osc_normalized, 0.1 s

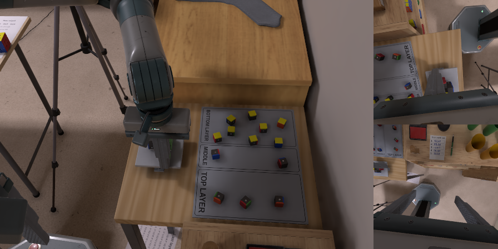R 422 -132 1196, 0 0 -100, 0 -100 0, 128. L 485 248 907, 0 0 -100, -100 -8 0, 0. Base. Camera 648 -197 1603, -14 62 -77, 98 17 -5

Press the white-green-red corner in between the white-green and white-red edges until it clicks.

[0.000, 0.000, 0.000, 0.000, 0.000, 0.000, -1.00, -0.001, 0.019, 0.000, 0.000, 0.000, 0.000, 1.00, 0.000, 0.000, 0.000]
